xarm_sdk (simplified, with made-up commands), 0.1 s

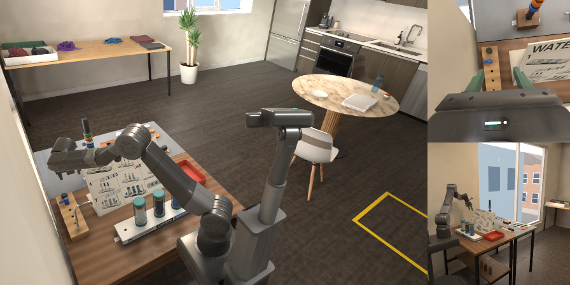R 644 439 246, 40 1 -92, 4 -100 0, 66. Base. Camera -510 480 1141, 66 -50 -56, -55 -83 8
arm.set_servo_cartesian([644.2, 439.1, 246.4, 179.8, -23.4, 2.5])
arm.set_gripper_position(508)
base.move(0.0, 0.0, 0.0)

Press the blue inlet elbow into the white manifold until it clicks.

arm.set_servo_cartesian([668.8, 480.5, 205.9, 180.3, -25.8, 8.8])
